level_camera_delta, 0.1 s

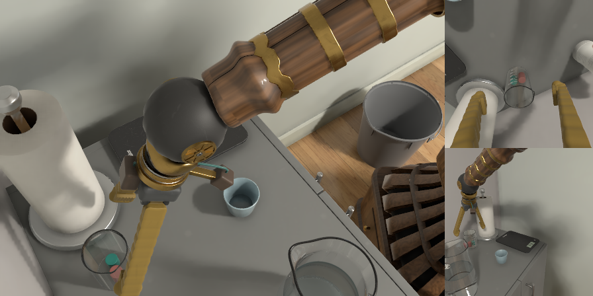R -167 698 284, -38 92 -7, 18 0 -98, 140. Camera 844, -1 83 55, 100 1 0

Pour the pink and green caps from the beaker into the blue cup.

R490516500
